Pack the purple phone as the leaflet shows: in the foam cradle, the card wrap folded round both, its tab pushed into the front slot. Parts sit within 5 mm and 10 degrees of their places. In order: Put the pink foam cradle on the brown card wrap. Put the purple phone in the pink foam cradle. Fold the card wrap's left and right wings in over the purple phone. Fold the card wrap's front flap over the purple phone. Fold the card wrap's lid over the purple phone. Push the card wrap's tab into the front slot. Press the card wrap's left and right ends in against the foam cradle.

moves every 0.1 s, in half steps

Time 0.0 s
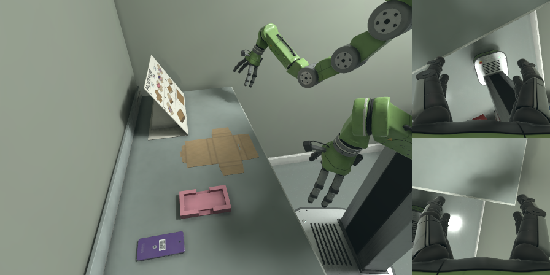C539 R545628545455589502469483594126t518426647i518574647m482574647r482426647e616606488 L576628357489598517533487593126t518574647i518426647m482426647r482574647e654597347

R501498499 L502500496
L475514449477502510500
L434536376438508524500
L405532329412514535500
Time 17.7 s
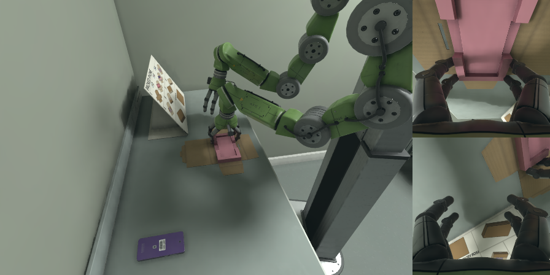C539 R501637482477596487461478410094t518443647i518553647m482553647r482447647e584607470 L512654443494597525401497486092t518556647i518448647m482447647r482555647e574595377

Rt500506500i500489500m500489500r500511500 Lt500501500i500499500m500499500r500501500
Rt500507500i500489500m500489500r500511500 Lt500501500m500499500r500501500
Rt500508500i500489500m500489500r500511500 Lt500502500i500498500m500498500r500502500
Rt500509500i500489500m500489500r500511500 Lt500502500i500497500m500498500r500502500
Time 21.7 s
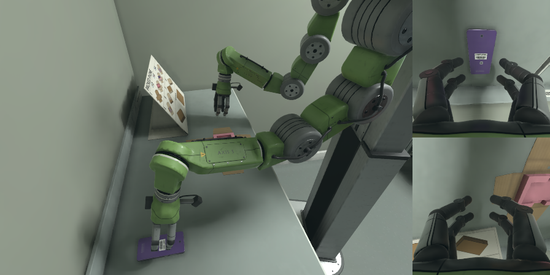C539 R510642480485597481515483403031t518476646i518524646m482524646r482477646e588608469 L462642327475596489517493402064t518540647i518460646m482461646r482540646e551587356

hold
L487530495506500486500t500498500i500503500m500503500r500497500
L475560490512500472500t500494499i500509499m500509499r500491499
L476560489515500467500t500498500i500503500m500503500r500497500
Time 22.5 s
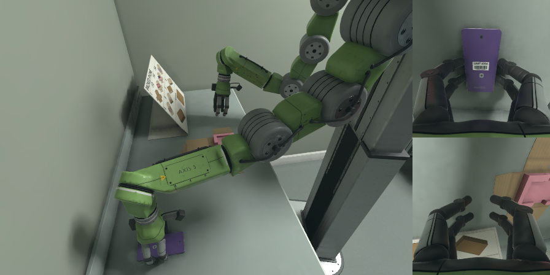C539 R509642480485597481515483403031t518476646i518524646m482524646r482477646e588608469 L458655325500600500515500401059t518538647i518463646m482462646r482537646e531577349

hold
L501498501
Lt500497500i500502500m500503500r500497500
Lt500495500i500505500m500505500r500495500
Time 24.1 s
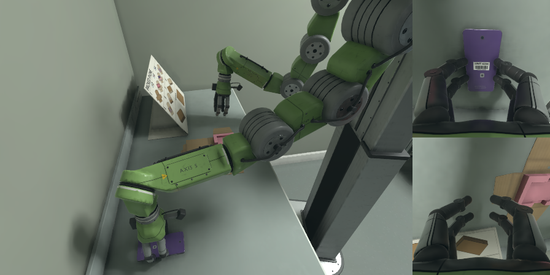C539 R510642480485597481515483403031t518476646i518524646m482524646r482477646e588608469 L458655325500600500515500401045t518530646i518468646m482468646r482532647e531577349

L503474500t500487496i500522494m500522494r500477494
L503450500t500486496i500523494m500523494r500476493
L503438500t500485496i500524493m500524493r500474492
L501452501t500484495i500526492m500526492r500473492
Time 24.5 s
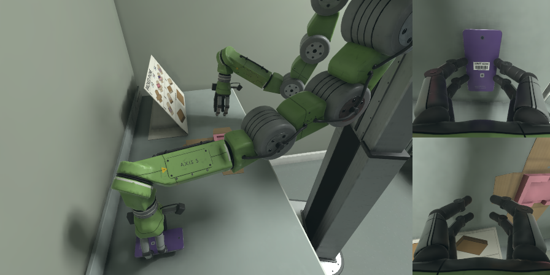C539 R510642480485597481515483403031t518476646i518524646m482524646r482477646e588608469 L458647325500600499515499401045t518530646i518468646m482468647r482532647e532576349

L501478501
hold
hold
L519494532495518513500
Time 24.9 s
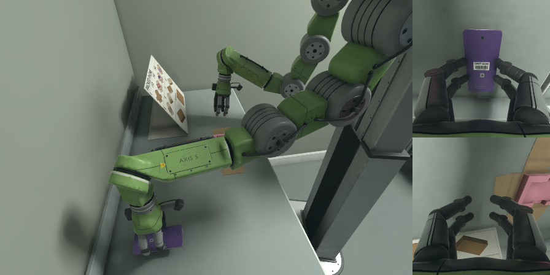C539 R510642480485597481515483403031t518476646i518524646m482524646r482477646e588608469 L458644325500600499515499401045t518530646i518468646m482468647r482532647e532575349

L538488565489534524500e596566551
L558486596485544531500e626576566
L565482612483544529500e631562562
L569488619485544525500e624546552
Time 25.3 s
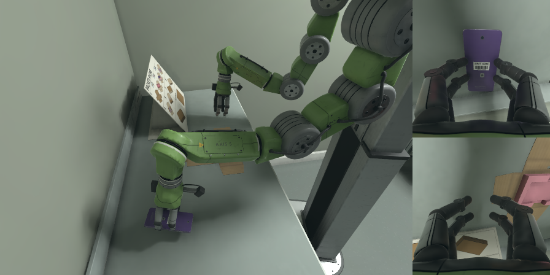C539 R510642480485597481515483403031t518476646i518524646m482524646r482477646e588608469 L467642342480598493489490401045t518530646i518468646m482468647r482532647e555588361

L565492617489544518500e609532538
L560494616491544508500e587518526
L560494616493544501500e567508517
L562496614496544498500e558504509
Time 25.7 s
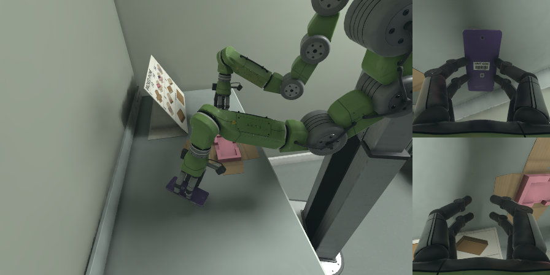C539 R510642480485597481515483403031t518476646i518524646m482524646r482477646e588608469 L480640366470595493461481410045t518530646i518468646m482468647r482532647e575593367

L563496616496546498500e549502503
L565496617496546498500e541502500
L565496617497544500500
L563498616499544499500
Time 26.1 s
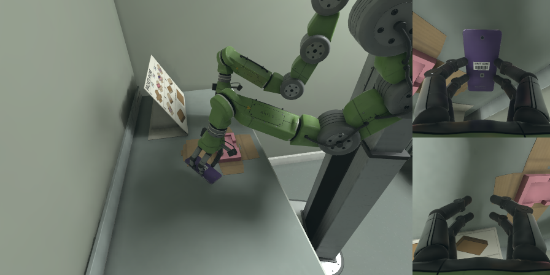C539 R510642480485597481515483403031t518476646i518524646m482524646r482477646e588608469 L492640390469595499435478428045t518530646i518468646m482468647r482532647e584593367

L560498616499546499500
L562502617498546491500
L560504616496546484500
L554506605494544476500
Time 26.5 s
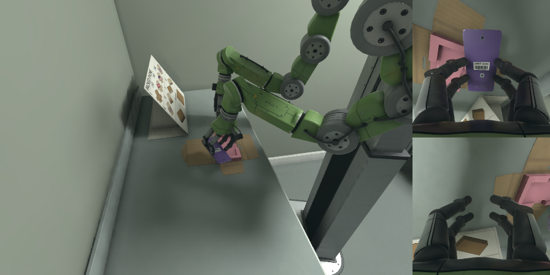C539 R510642480485597481515483403031t518476646i518524646m482524646r482477646e588608469 L505640414474597505414480453045t518530646i518468646m482468647r482532647e584592368

L546508591491546470500
L534514569489546467500
L523516549488542470500
L513510526492528480500
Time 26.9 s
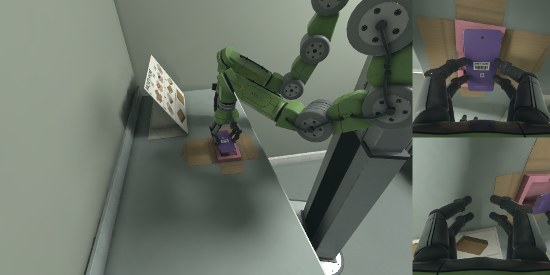C539 R510643480485597481515483403031t518476646i518524646m482524646r482477646e588608469 L513644429497600502402497483045t518530646i518468646m482468647r482532647e573589378

hold
hold
hold
hold
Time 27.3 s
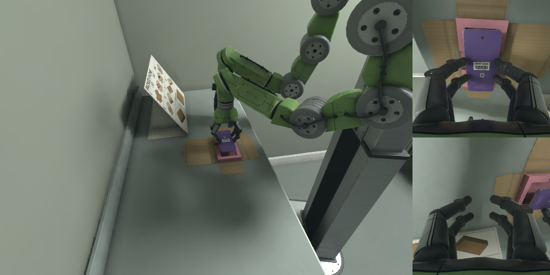C539 R510642480485597481515483403031t518476646i518524646m482524646r482477646e588608469 L513644430500600501401501488045t518530646i518468646m482468647r482532647e571589380

hold
R509504462479498489500 L500504500497500506500
R516512426460498477500 L503510500495500510500
R519528414452498471500 L504514499494502511500
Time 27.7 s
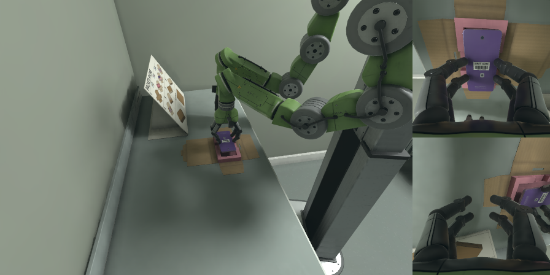C539 R511644472493594468514469406032t518476646i518524647m482524647r482477646e586607469 L513645430497600499401497488045t518530646i518468646m482468647r482532647e572589380

R514540424456498473500 L506514497492502512500
R510542452470498482500 L506512497492502512500
R506536480 L504510499494500511500
R503526497 L504508502497500508500
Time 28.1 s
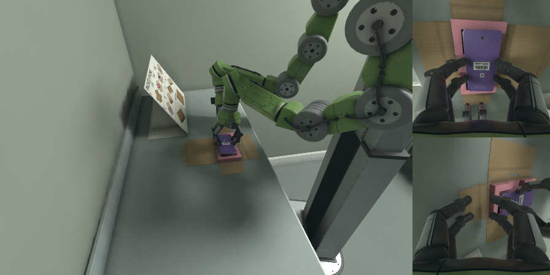C539 R514652462506586449509448415032t518476646i518524647m482524647r482477646e583607470 L514648430489599494401488489045t518530646i518468646m482468647r482532647e574591379

R501518499 L503504506
R501508499 L503504503506502500500
L501504499511502500500
Rt500497501 L504504496
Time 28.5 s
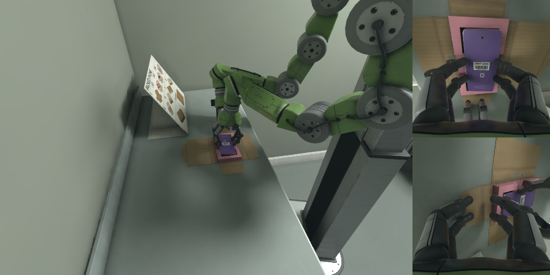C539 R514654462505586449509448415029t518479646i518524647m482524647r482477646e583607470 L514650431487599497401487490045t518530646i518468646m482468647r482532647e576592378

Rr500498501 L507502496504500499500
Rt500496502 L503502497503500492500
Rt500495502 L499506499504500483500
Rr500498501 L497508500502500482500
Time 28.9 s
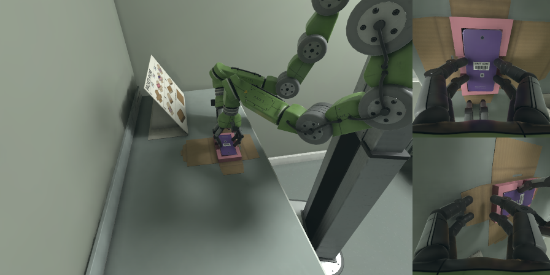C539 R514653462505586449509449415029t519478646i518524647m482524647r482477646e583607470 L514651431493600500401493489045t518530646i518468646m482468647r482532647e575592378

L499508501501500486500
Rt500494502r500497501 L501506501t500489497i500519495m500519495r500480495
L503504500500500497500t500500499i500505499m500505499r500494499
Lt500508500i500495500m500495500r500504500
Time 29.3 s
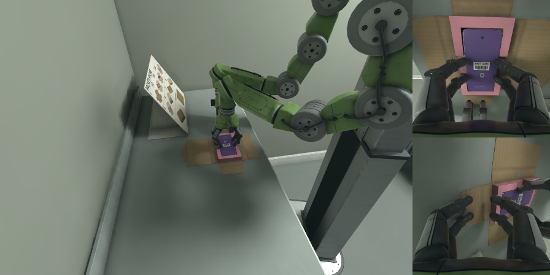C539 R513653462505586449509449415030t519478646i518524647m482524647r482477647e583607470 L514651431499600501401499489046t518530646i518468646m482469647r482533647e572591379

Rt500494502r500497500 Lt500509500i500493500m500493500r500506500
Rt500493502 Lt500507501i500492500m500492500r500507500
Li500496500m500490500
Lm500489501r500509501
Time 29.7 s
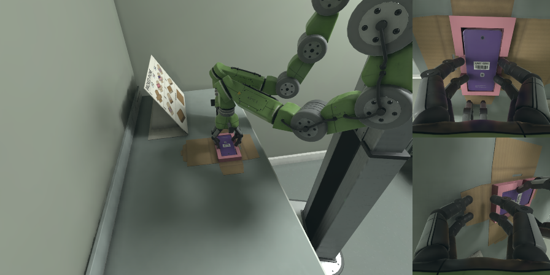C539 R513653462505586449509449415030t519478646i518524647m482524647r482476646e583607470 L514651431500600501401500489061t518538647i518462646m482468645r482533646e572591379

R503502497t499492502 L501500499m500488501r500510501
R504494499 L504478499m500487501r500511501
R503486503t499492502 L504456499m500487501r500511501
R501486516r500501500 L500450500m500499500r500501500
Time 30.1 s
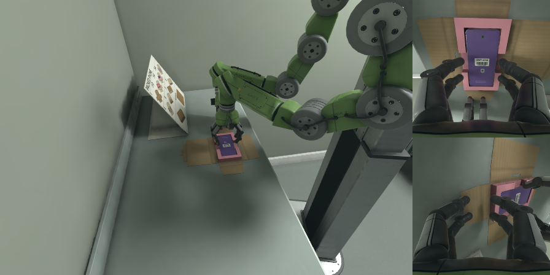C539 R513652462505586449509448415037t518471648i518524647m482524647r482474647e583607470 L514646431500600501401500489061t518538647i518462646m482455647r482543647e572590379

R499490528t500499500 L501454499m500505500r500496500
R499496531t501504499 L503438500m500506500
R500500527t501506498r500501500 L503422500
R501500516 L501442499m500502500r500498500
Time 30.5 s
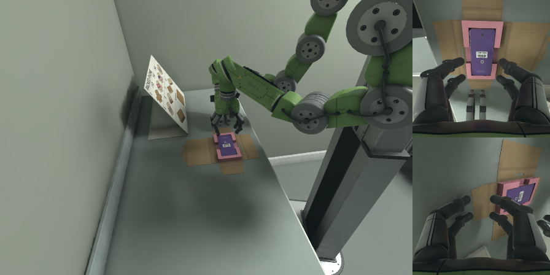C539 R513651468505585448509448415033t519475647i518524647m482524647r482475647e581606472 L514633431499600501401499489061t518538647i518462646m482461647r482539647e571585380

hold
hold
hold
hold
hold
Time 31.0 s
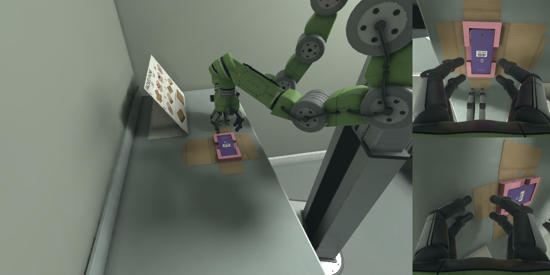C539 R513651469505586448509448415032t519476646i518524647m482524647r482476647e581606473 L514632431500600501401500489061t518538647i518462646m482461647r482538647e571584380

Lt500501501i500498501m500499501r500502501
Lt500510502i500490502m500490502r500510502
Lt500522502i500477502m500477502r500523502
Lt500527500i500473500m500470499r500529499
Lt500522499i500475498m500475498r500525498
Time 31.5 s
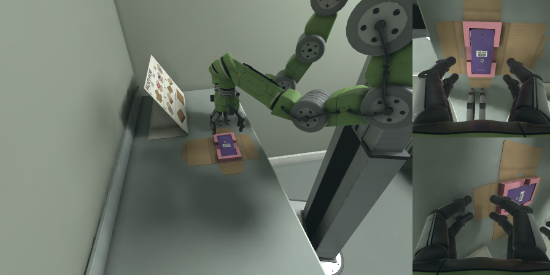C539 R513651469505586448509448415032t519476646i518524647m482524647r482476647e581606473 L514632431500600501401500489103t518560649i518441649m482440649r482560649e571584380

Lt500512498
Lt500508498
Lr500501499
Lt500502500
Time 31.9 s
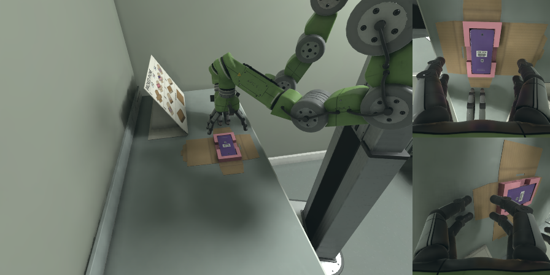C539 R513651469505586449509448415032t519476646i518524647m482524647r482476647e581606473 L514632431500600501401500489126t518574647i518426647m482426647r482574647e571584380

L502502493503492500500t500488500i500506500m500506500r500495500
L504506483506476500500t500487500i500511500m500512500r500489500
L502510473508464500500t500490499i500511500r500488500
L503512468508462500500t500493499i500511499m500510499r500489499
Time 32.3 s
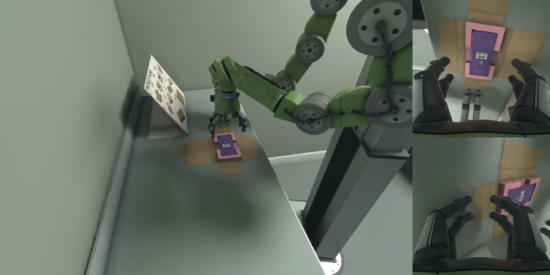C539 R513651469505586448509448415032t519476646i518524647m482524647r482476647e581606473 L514633429500600504403501475110t518562647i518436647m482437647r482563647e573584378

L503516462507462499500t500494500i500511500m500510500r500489500
L503518462509460498500t500495500i500511500m500511500r500489500
L503518462509460498500t500495500i500512500m500511500r500488500
L503518462509462498500t500494500i500511497m500511499r500489497
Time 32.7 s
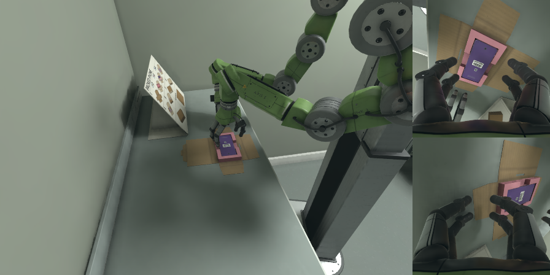C539 R513651469505586448509448415032t519476646i518524647m482524647r482476647e581606473 L515637421499599510414504449089t518555647i518450647m482449647r482550647e578586372

L501518463509462498500t500493500i500512492m500511494r500488492
L503518465510462496500t500492500i500506495m500508494r500494495
L504518463509462495500t500491497i500503495m500505493r500497495
L504520463509462495500t500491493i500501498m500502496e525510485
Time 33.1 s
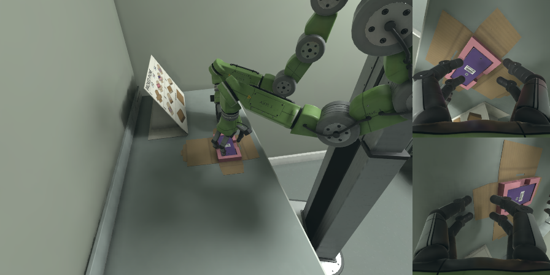C539 R513651469505586448509448415032t519476646i518524647m482524647r482476647e581606473 L515641414499599516431511428068t518545646i518461640m482461641r482539640e584587368

L501520463509460495500t500498499i500504498m500504498r500496498e525510488
L503520465510460493500t500495503i500510498m500510498r500490498e523506490
L503518465510462493500t500498496i500499500m500499500r500501500e521502494
L503520465509462492500t500495498i500502500m500502500r500498500e520502495
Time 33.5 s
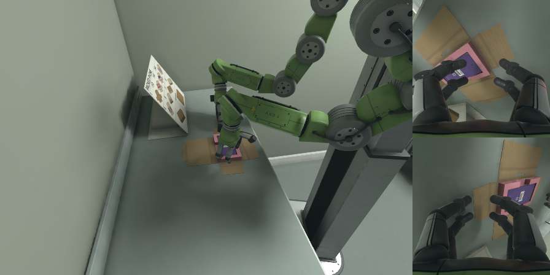C539 R513651469505586449509448415032t519476646i518524647m482524647r482476647e581606473 L515645407498597523455519413055t518538644i518467638m482467638r482533638e589588366

L503522465509462492500t500501496i500495501m500495501r500505501e519502497
L504522466509462492500t500501497e517502498
L504522469509464492500t500501497e516502499
L502522473509464489500m500498500r500502500e511502500
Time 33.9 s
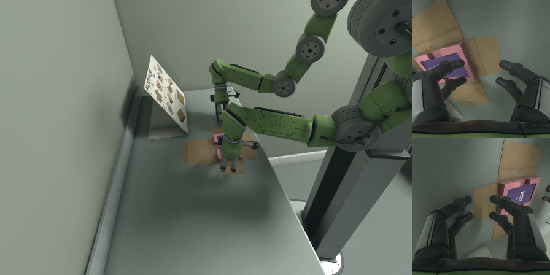C539 R513651469505586449509448415032t519476646i518524647m482524647r482476647e581606473 L515649400497596529481528406059t518538639i518463639m482463639r482537639e593589366

L502520479509462489500e507502502
L502516485509462489500e507502502
L503510492506472492500
L503504497504486496500
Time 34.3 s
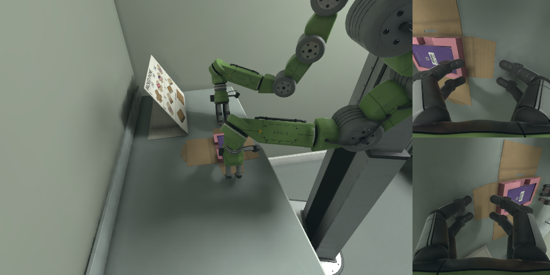C539 R513651469505586449509448415032t519476646i518524647m482524647r482476647e581606473 L515653397497594534507534406060t518538638i518463639m482462639r482538639e594589366

L501500499
hold
hold
R502510490 L500510508
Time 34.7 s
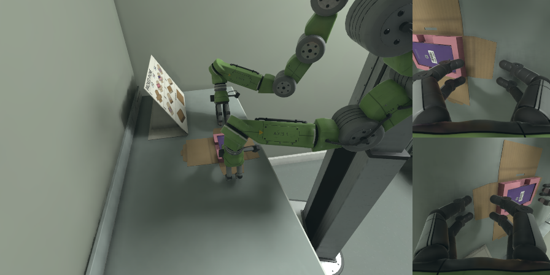C539 R513651469505586449509448415032t519476646i518524647m482524647r482476647e581606473 L515653397497594534509535407060t518538638i518463639m482462639r482538639e594589366

R502518482501500499500 L499518517497500500500
R505514476 L499514523
R505502476 L499502523
R505496482t500499501 L501496516
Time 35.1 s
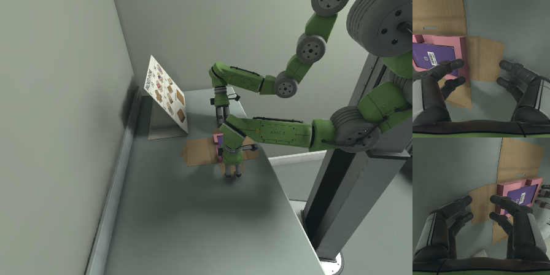C539 R513653465506586450509449414031t519477646i518524647m482524647r482474647e582607471 L515655401497594533509533406060t518538638i518463639m482462639r482540638e592590366

R503490492 L503490506
R503486494r500505500 L503484503r500496500
R503480494r500507499 L501478504t500497500r500494500
R502476490t500502499 L500474508t500496500
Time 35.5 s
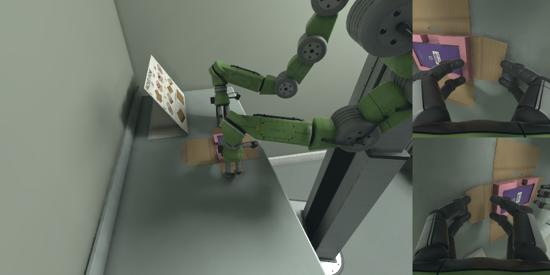C539 R513651464506586450509449414033t519474647i518524647m482524647r482471648e582607471 L515653402497594533509533406062t518540639i518463639m482462639r482542639e592589366

R503472486t500503499r500509498 L500470511r500493500
R504470480r500510498 L501470518r500492499
R504472475t500501500r500511498 L500472524t500496500r500491499
R505478470r500511498 L499478528503502500500
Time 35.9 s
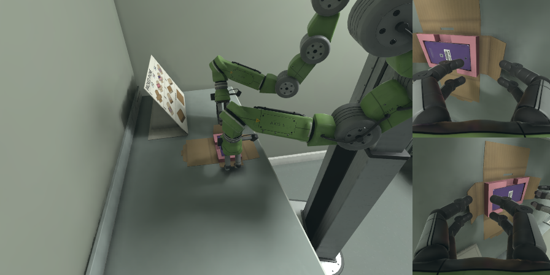C539 R514645461506586450509450414030t519477646i518524647m482524647r482475647e582606470 L515647405496594533510533406059t518537639i518463639m482462639r482539639e592587366

R504482469t500499500 L499484531t500498500r500493499
R506488468t500499500 L499488534r500499500
R504492475r500501500 L499494528r500503501
R501504513r500499500 L502504487r500504501
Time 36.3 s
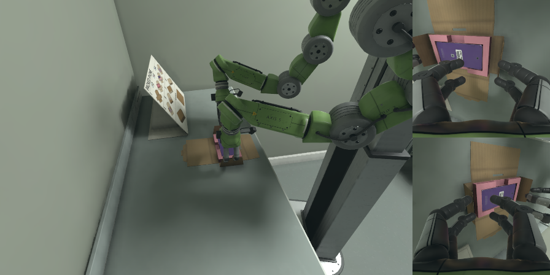C539 R514642455506586449509449414031t519476646i518524647m482524647r482481645e584606469 L514644411497594533509533406057t518535638i518463639m482462639r482535639e589587366

R496516555r500498500 L508516444t500501500r500503500
R496532566r500498500 L510534431t500502500r500503500
R496542552r500497501 L508546447t500502500
R499544528r500496501 L504544472r500501500
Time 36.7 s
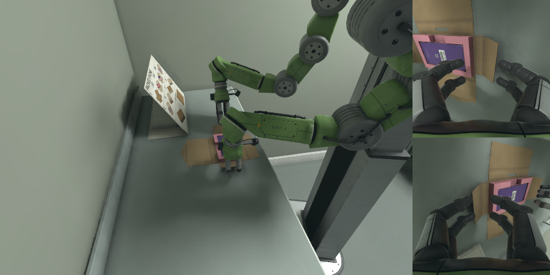C539 R513648466506586449509448415032t519476646i518524647m482524647r482479646e581606472 L515650400497594534509534406058t518537638i518463639m482462639r482538639e593588366

R500536508 L502534490t500501500
R501520499 L501520499
hold
hold
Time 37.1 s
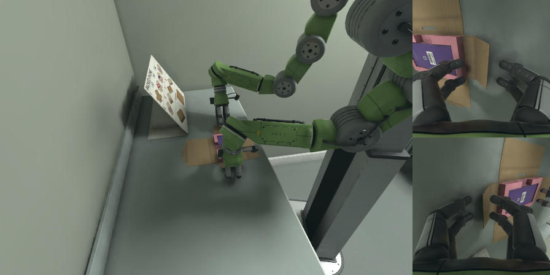C539 R513653467506586449509449415031t519476646i518524647m482524647r482476646e581606472 L515655399497594534509534406059t518538638i518463639m482462639r482538639e593590366

L503498500
R503498494 L501498504
R505498476 L499498523
R506500456 L498500542
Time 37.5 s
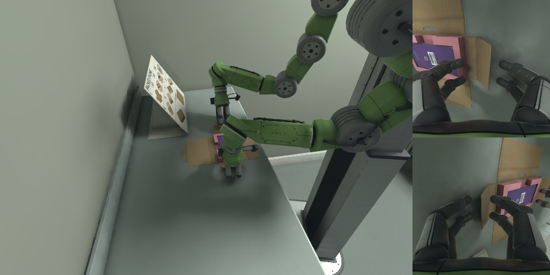C539 R513653465506586449509449415032t519476646i518524647m482524647r482476646e582607471 L515655401497594534509534406059t518538638i518463639m482462639r482538639e593590366

R506500448 L498500551
R508500449 L498500548
R504500463 L499500534
R504500478 L499500520
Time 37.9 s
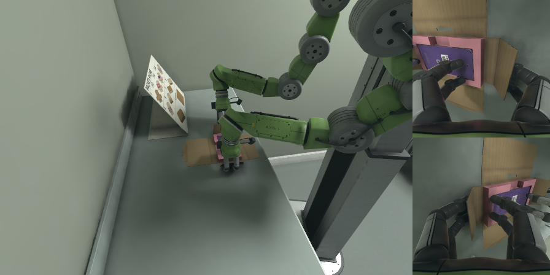C539 R514653455506586450509449414032t519476646i518524647m482524647r482476647e585608469 L514655410497594533509533406060t518538638i518463639m482462639r482539639e589590366

R503494489 L501494510
R503490492r500501500 L500488508
R503484489r500502500 L500484508r500498500
R503482486 L500482511r500497500
